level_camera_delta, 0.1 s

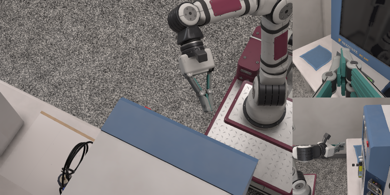R 61 1120 540, 23 41 -88, -96 -8 -28, 0. Camera 2576, -8 89 45, 100 9 0

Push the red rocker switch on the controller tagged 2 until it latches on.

R483473503503519503501
